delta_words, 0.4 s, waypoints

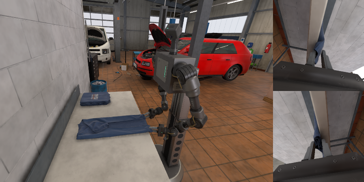R 121 794 1142, -85 0 -53, 0 100 0, 24. L 164 794 938, -99 0 14, 0 -100 0, 19. Base. Camera 805, 2 40 91, 100 -4 0

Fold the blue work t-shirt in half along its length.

R down 4 tipaway 0 close 14 L down 4 near 1 close 7 B500500500
